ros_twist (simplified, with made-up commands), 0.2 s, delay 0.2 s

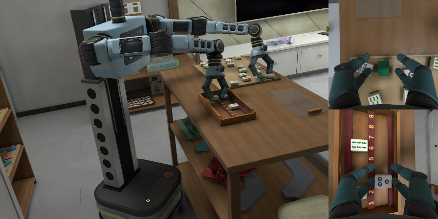R 479 57 57, 13 -44 -89, -74 -64 20, 33, tips 19 -25 131, 19 24 131, -19 25 131, -19 -25 131. L 611 408 54, 26 -33 -91, -79 -61 0, 56, tips 19 36 131, 19 -36 131, -19 -36 131, -19 36 131. Base. Camera 963 -1230 648, -46 78 -42, 88 46 -11

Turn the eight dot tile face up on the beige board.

right_twist: {linear: {x: 0.001, y: 0.001, z: -0.013}, angular: {x: 0.10, y: -0.14, z: 0.00}}
right_gripper: {position: 0.033}
right_thumb: {thumb_x: 0.000, thumb_y: 0.000, thumb_z: 0.000}
right_index: {index_x: 0.000, index_y: 0.000, index_z: 0.000}
right_middle: {middle_x: 0.000, middle_y: 0.000, middle_z: 0.000}
right_ring: {ring_x: 0.000, ring_y: 0.000, ring_z: 0.000}
left_twist: {linear: {x: 0.000, y: 0.000, z: 0.000}, angular: {x: 0.00, y: 0.00, z: 0.00}}
left_gripper: {position: 0.056}
left_thumb: {thumb_x: 0.000, thumb_y: 0.000, thumb_z: 0.000}
left_index: {index_x: 0.000, index_y: 0.000, index_z: 0.000}
left_middle: {middle_x: 0.000, middle_y: 0.000, middle_z: 0.000}
left_ring: {ring_x: 0.000, ring_y: 0.000, ring_z: 0.000}
cmd_vel: {linear: {x: 0.000, y: 0.000}, angular: {z: 0.00}}
